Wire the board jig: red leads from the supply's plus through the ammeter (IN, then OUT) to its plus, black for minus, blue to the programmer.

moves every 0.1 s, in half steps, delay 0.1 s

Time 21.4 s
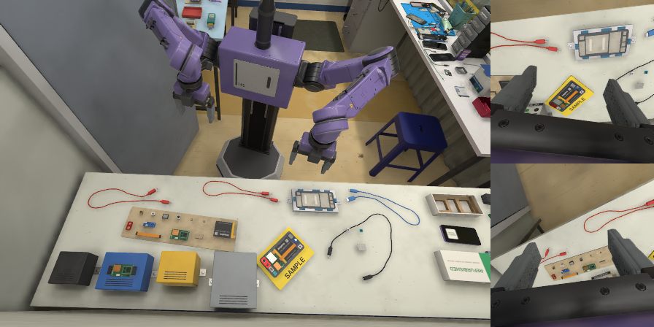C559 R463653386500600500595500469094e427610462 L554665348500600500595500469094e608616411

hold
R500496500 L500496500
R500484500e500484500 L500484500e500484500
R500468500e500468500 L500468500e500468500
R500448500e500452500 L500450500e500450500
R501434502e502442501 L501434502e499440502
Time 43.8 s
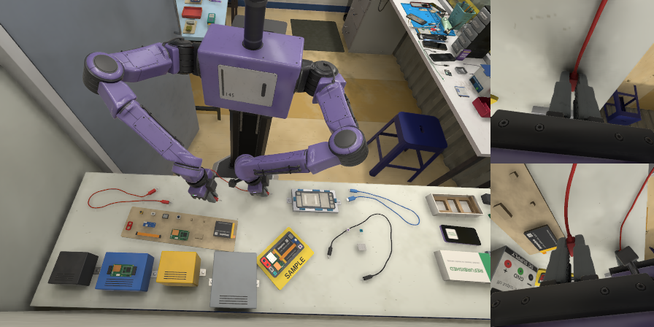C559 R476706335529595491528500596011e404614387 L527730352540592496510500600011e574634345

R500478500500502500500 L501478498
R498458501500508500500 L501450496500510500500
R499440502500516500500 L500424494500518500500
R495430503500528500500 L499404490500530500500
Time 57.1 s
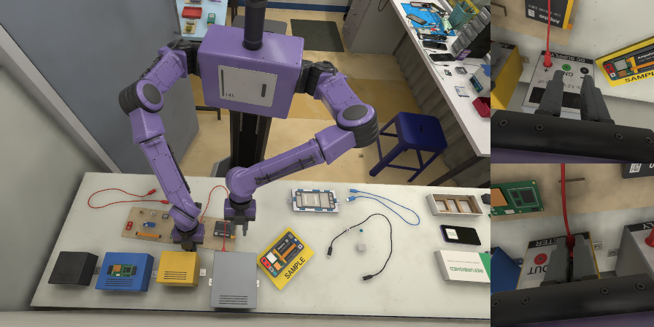C559 R459721292499595468600500497011e431621372 L499699302499592460600500497027e573615348

hold
R499500504502500499516
R501500504
hold
R501498502
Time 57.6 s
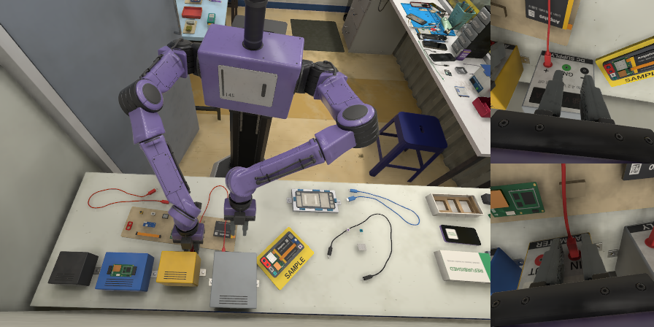C559 R459721292499595469600500497027e430621372 L499699302499592460600500497027e573615348

R501498502
R502490506 L503496505502496499500
R499476513 L506490513502490499500
R500454523500498500500 L510480528504478501500
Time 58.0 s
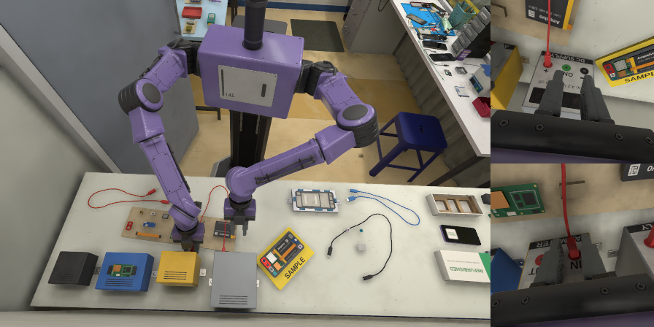C559 R459721293499595469600500497027e430621372 L499699303499592460600500498027e573615348

R497436534500494500500 L513472540506468500500
R493422541500484500500e456434537 L516466552506458500500
R485416545500474500500e437440544 L520462557508454500500e503476510
R479414545500462500500 L519460561509450502500e505478509
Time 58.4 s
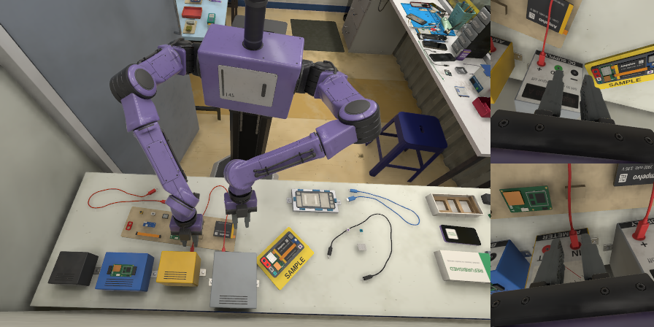C559 R458711298501595469600500501027e427612376 L501695309505593463599500515027e573612349

R473414545502454499500 L519458561509450502500
R470416543502448499500 L518460559509452502500
R468416544502446499500 L519462555507454502500
R470418543500446500500 L514470546507462502500
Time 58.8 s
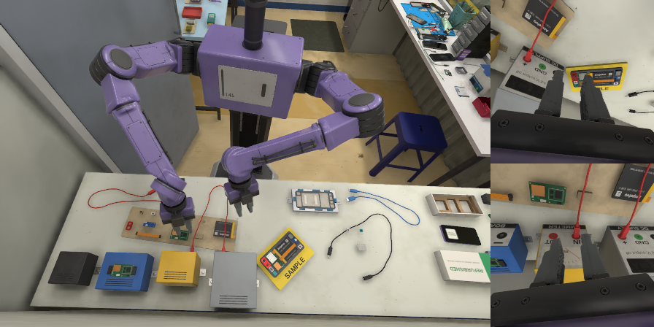C559 R454698304508595470597500525027e415605384 L504689318513594470592500540027e574608350

R472422541500450500500 L511478534504472501500
R476436533500458500500
R482454526502468499500
R489472513
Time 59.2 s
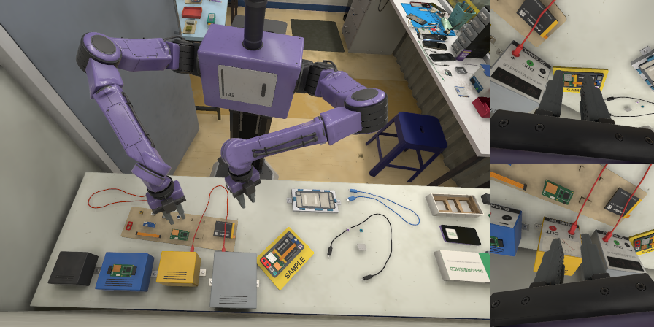C559 R450686310515595473587500549027e404603393 L506685323516595474584500553027e575605352

hold
R499496502
R501498502500498500500
hold
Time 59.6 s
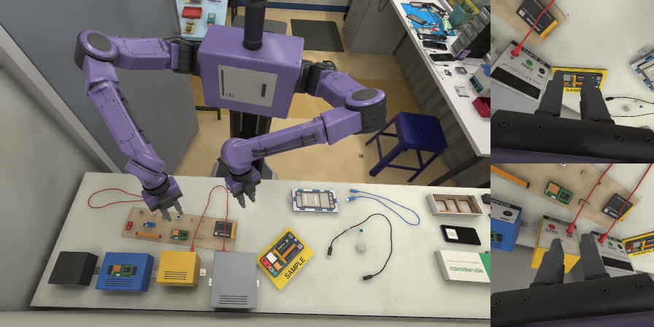C559 R449684312517595474584500554027e401603395 L506685323517595474584500554027e575605352

hold
R500500500
Re518478497
Re539454498
R500500500e561436496
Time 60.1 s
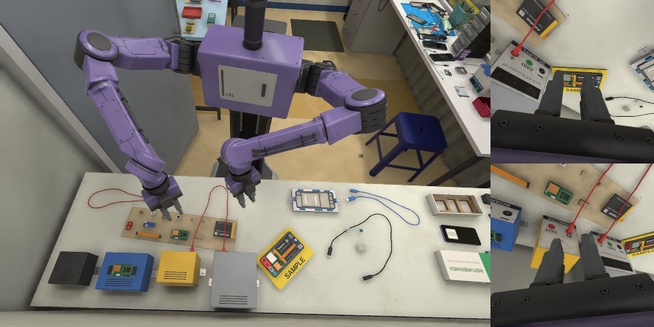C559 R449684312517595474584500554027e402603395 L506685323517595474584500554027e575605352

Re572430497
Re578434498
Re582442497
Re584450496
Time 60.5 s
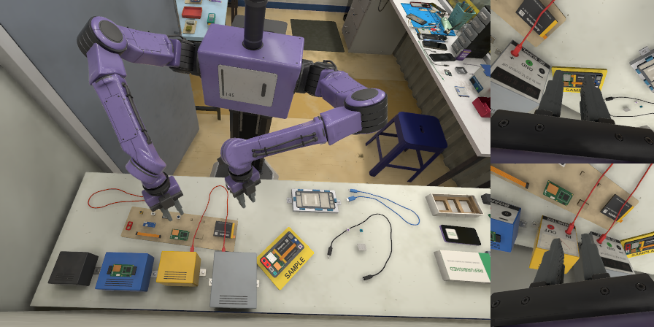C559 R449684312517595475584499555027e411593395 L506685323517595474584500554027e575605352

R498498499e580458497
Re559472496
R498498499
hold
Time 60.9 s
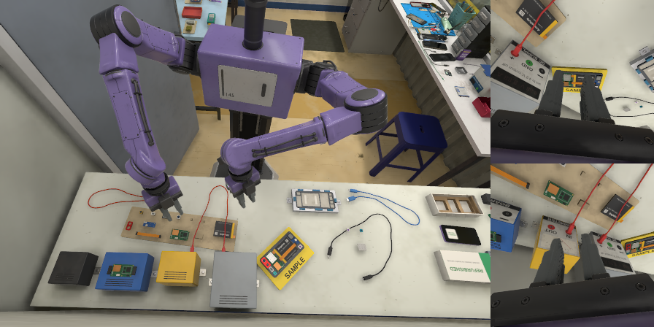C559 R449684312517595474584499554027e423586395 L506685323517595474584500554027e575605352

hold
hold
hold
hold
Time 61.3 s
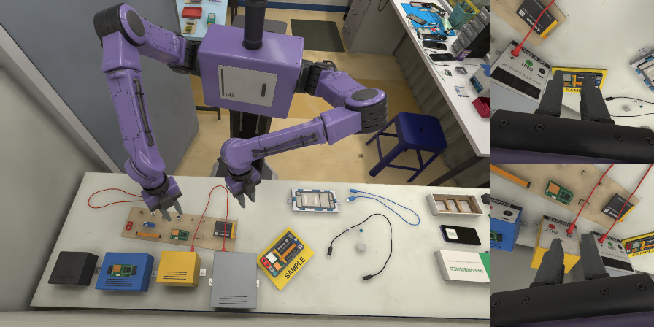C559 R449684312517595474584500554027e425585394 L506685323517595474584500554027e575605352

B500500496
B500500483
B500500464
R496500501500502500500 L496498501 B500500447
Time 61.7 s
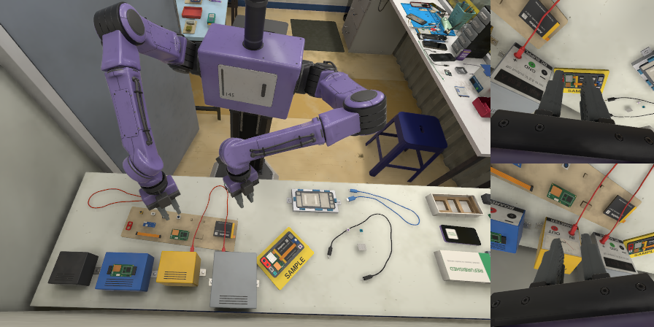C559 R445684313516595474585500552027e424585396 L503685323516595474586500551027e573605351

R493500504 L492498502 B500500439
B500500439
B500500448
B500500464
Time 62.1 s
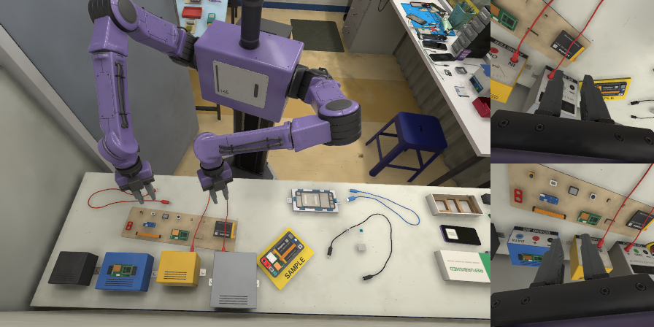C559 R423684327512595471593500536027e417585410 L481685327512595472593500536027e557605342

R506498498 L506500498 B501500483
R505498497 B507500487
B518500475
B530499455
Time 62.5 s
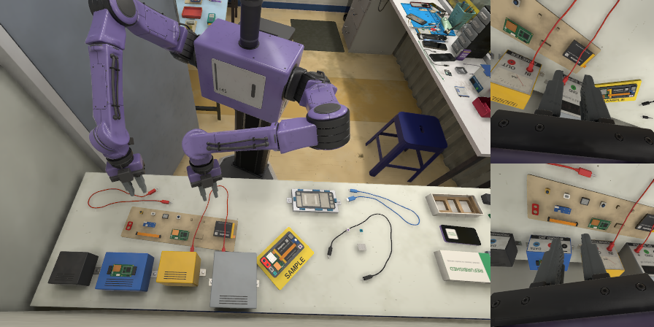C559 R416683331509595471595500530027e415585417 L474685328509595471595500530027e549605338

L491504496 B539498441
R487508497 B544497434
B543497436
B538498445
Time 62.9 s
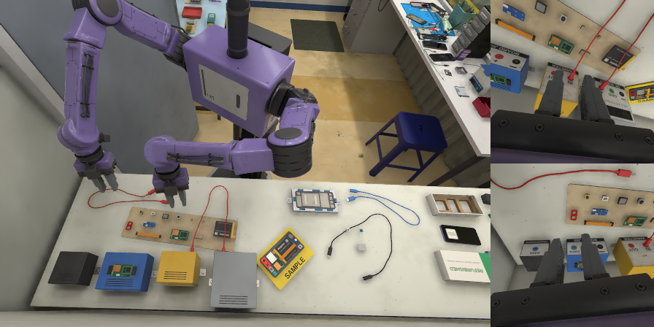C559 R389684334505595470599500514027e404585419 L445685321505595470599500514027e525605321

B528499460
R509494502 B515500478
hold
R508496500 L509496502
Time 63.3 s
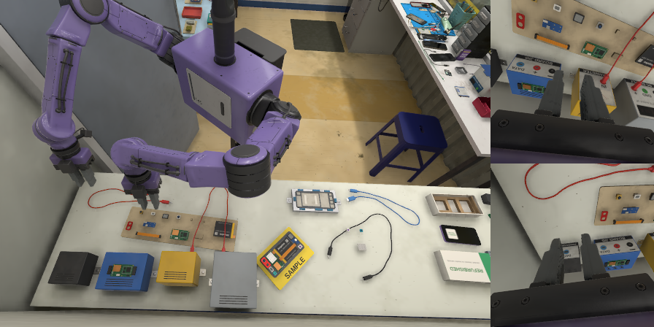C559 R373684338502595469600499504027e395585422 L428686319502595470600499504027e503605309

hold
R502500499
hold
hold
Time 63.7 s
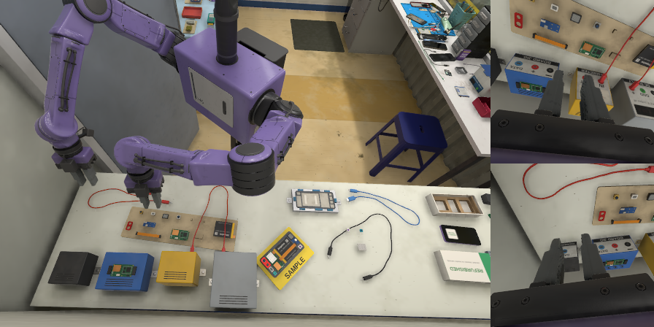C559 R375684338501595469600500504027e396585422 L430685320501595469600500504027e503605309

hold
hold
L505500505500494500504
L508502506500488500500
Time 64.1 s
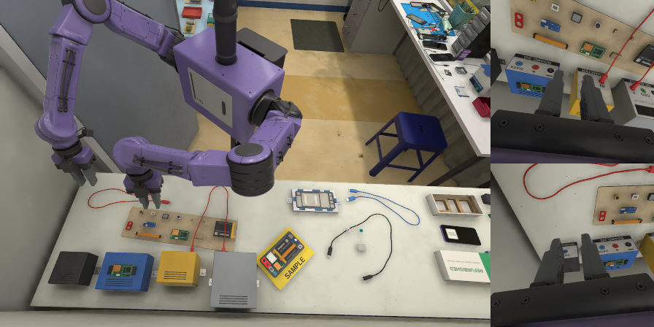C559 R375684338501595469600500504027e396585422 L430685320501595469600500504027e503605309

L514506513500476500500
L519508518500466500500
L527510524500458500500
L530510527500452500500
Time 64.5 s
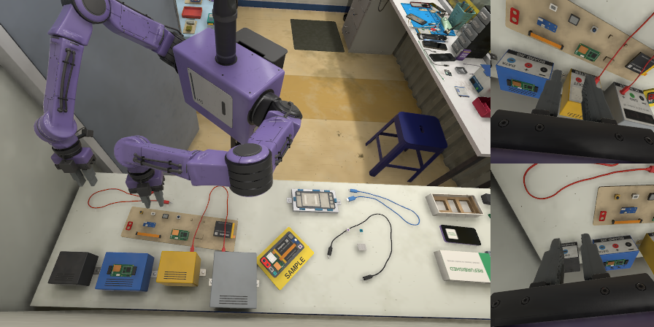C559 R374684338501595469600500504027e396585422 L432686322505595470599500517031e503605310

L533512528500450500500
L533512530500448500500
L533512530500448500500
L531512531500448500500
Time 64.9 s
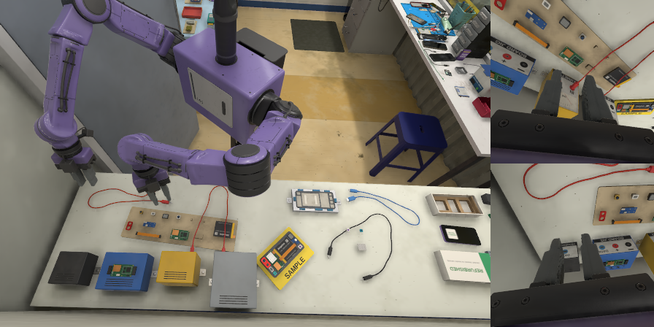C559 R374684338501595469600500504027e396585422 L437688326513595472591500542031e502606310

L531512531500448500500
R502500499500500500504 L531512531500448500500
R506502500500496500500 L531512531500448500500
R515506500500488500500 L531510531500448500500
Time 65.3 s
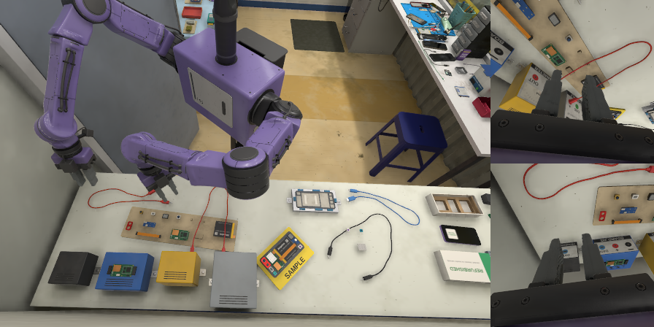C559 R374684338501595469600500504031e396585422 L441690331520595477575500566031e501608309

R532512502500476500500 L533512530500448500500
R546520502500466500500 L531512531500448500500
R558524501500456500500 L531512531500448500500
R565528503500450500500 L531510531500448500500
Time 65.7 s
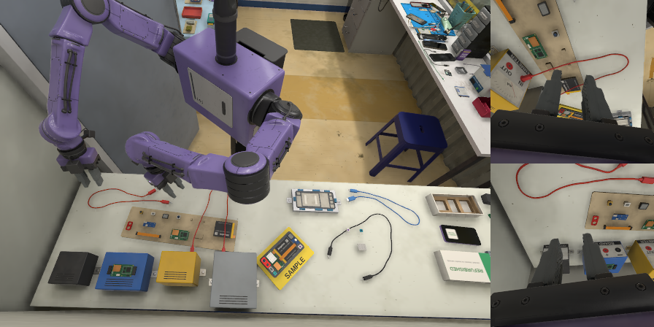C559 R379686339505595470599500516031e395586422 L446691336525595483554500584031e502610308

R569528502500448500500 L531512531500448500500
R569528504500446500500 L529512531500448500500
R571528504500446500500 L529512531500448500500
R569528504500446500500 L529512531502448499500
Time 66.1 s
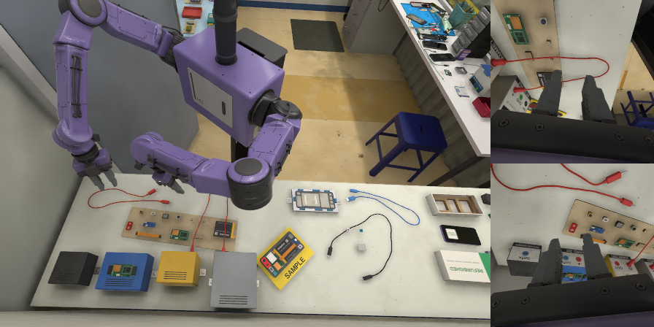C559 R390690339513595472590500543031e392588422 L451693341529595491528501596031e503614306

R569530504500448500500 L529512531502448499500
R569528504500448500500 L529512531502448499500
R571530504500446500500 L529512531500448500500
R569528504500446500500 L527512532500448500500
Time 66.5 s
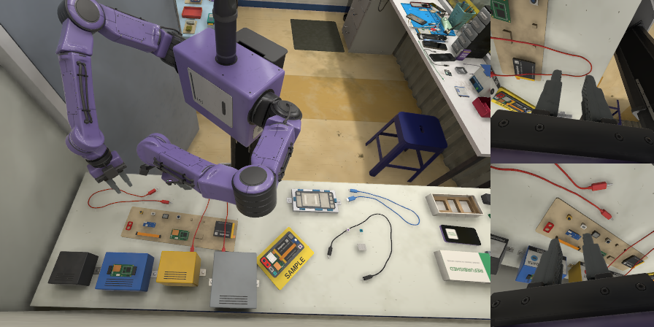C559 R400695340520595477575500567031e390592420 L455695346530595500501500600031e506618303

R570528506500446500500 L527512532500448500500
R568528505500446500500 L527512532500448500500
R568528506500446500500 L527510532500448500500
R568530505500448500500 L527512532500448500500
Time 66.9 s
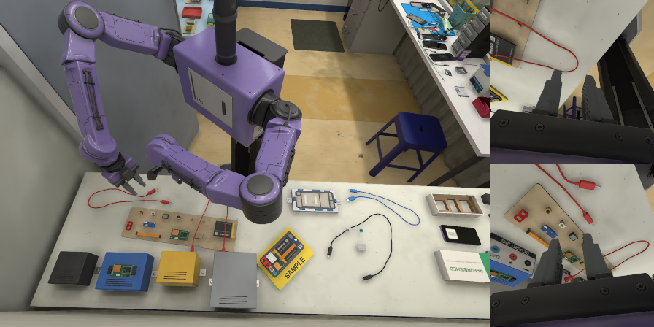C559 R411699341526595484552500585031e388596416 L459697351529595508473500596031e510622301

R568532505499448498500 L527516530500450500500
R564536506499450498500 L525522531502452499500e530542488
R553554504500458500500 L521540523502460499500
R540568504500468500500 L515558519502470499500
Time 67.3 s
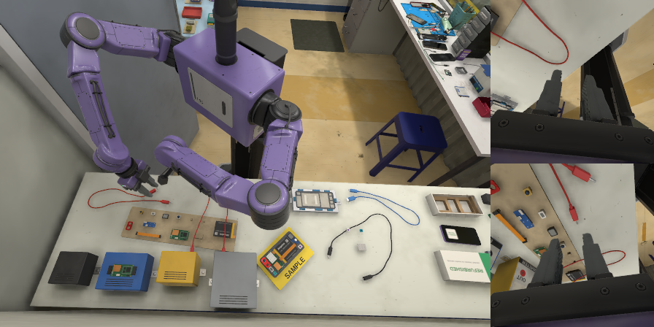C559 R421704341529595492526500596031e388601412 L463700355526595516448500586031e515627299

R523572502 L509564510500482500500
R513562501 L503558505
R502542501 L501540502
hold
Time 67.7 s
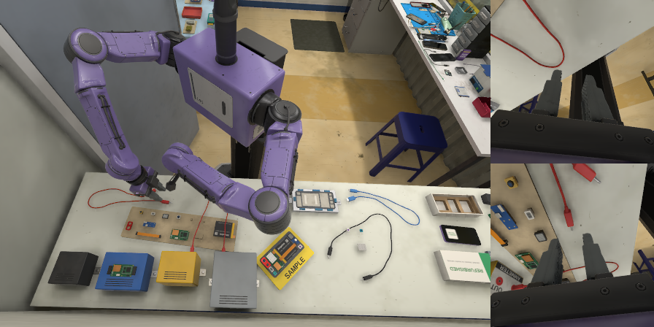C559 R425715342530595495516500599031e389608406 L465709357524595518439500580031e516634298

L501508502500500500500
hold
L500500500
hold
R500502500
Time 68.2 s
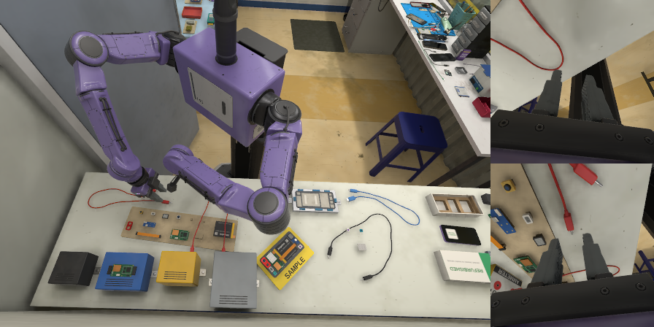C559 R425717342530595495516500599031e389609405 L465711357524595518439500579031e516635298

R500512500500498500500
R499526498
R499546498
R499562496500498500500
R499566496
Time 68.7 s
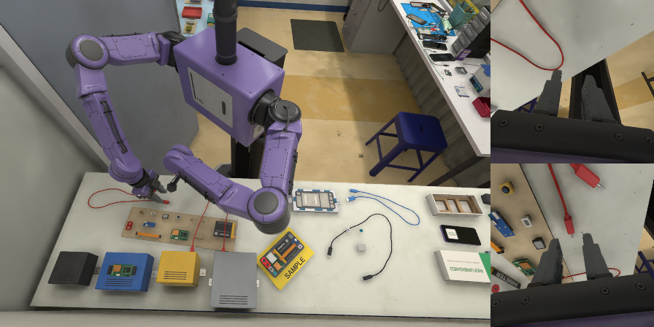C559 R425720342530595495515500599031e389611403 L465711357524595518439500579031e516635298

R499560498
R500542500
R500526500
R500512500
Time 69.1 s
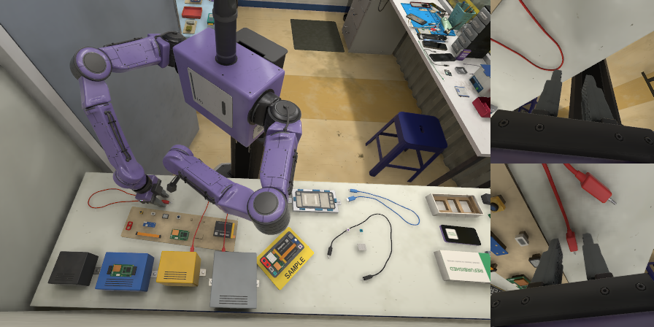C559 R425729341530595496514500599031e389618400 L465711357524595518439500579031e516635298

hold
hold
R500502500500500500469
hold
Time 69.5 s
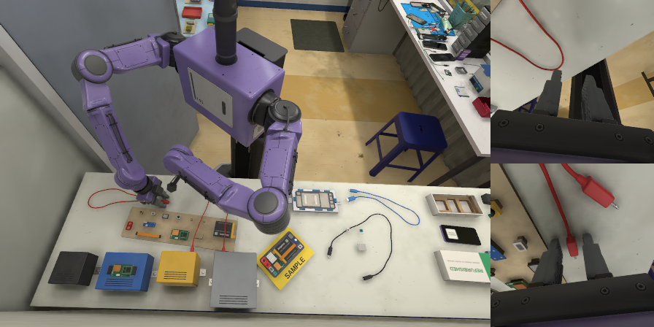C559 R425731341530595495514500599031e389619400 L465711357524595518439500579031e516635298

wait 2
R500500500
R500492500
R500478500 L498500501
R496454499 L489500499
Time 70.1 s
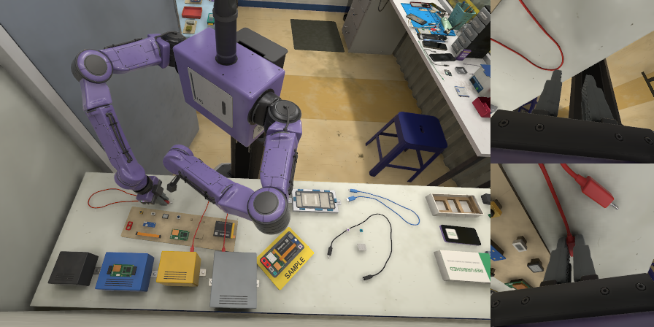C559 R425731341530595496514500599011e389619400 L465711357524595518439500579031e516635298

R487434499 L477502500
R464422497 L451506497
R437420496 L424508494
R409422493 L394512491
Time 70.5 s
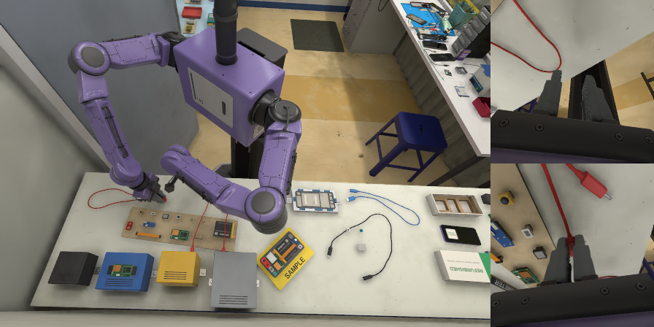C559 R423722341530595495515500599011e389613403 L462711357524595518439500579031e514635299

R388426493 L376514492
R376428492 L367516490
R370430494 L363514491
R370428494 L363514489
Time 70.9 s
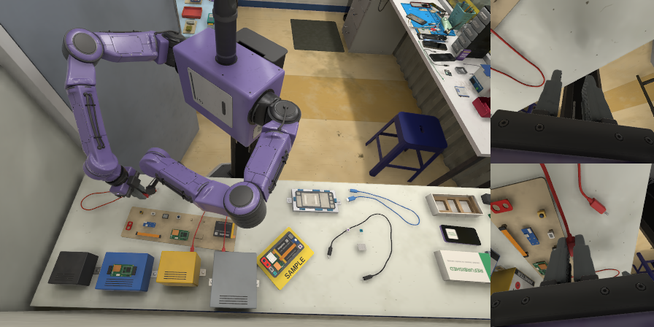C559 R408711340530595495514500599011e383610411 L445713355525595519439500580031e500637303

R370428494 L363514491
R374432493 L369514490
R382436493 L378514492
R405448493 L401512494
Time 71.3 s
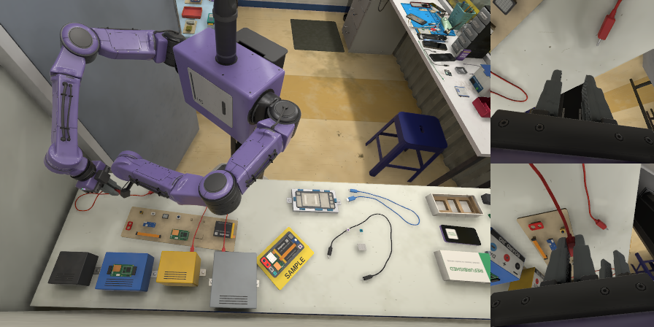C559 R388699339530595495514500599011e380610416 L424715354525595519439500580031e485639313

R431462496 L428508495
R460478498 L460504496
L481502497
hold
